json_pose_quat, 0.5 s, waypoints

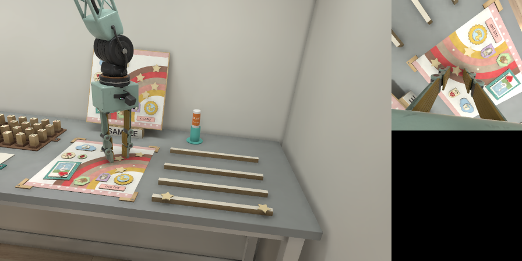R 577 -407 27, 0 0 -100, -73 69 0, 44. Camera -198 -687 464, 92 3 -39, 6 -99 8
{"arm": {"position": [0.577, -0.407, 0.027], "rotation": [0.000, 0.396, -0.918, 0.000], "gripper": 0.044}}

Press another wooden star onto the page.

{"arm": {"position": [0.577, -0.407, 0.031], "rotation": [0.000, 0.395, -0.919, 0.000], "gripper": 0.042}}
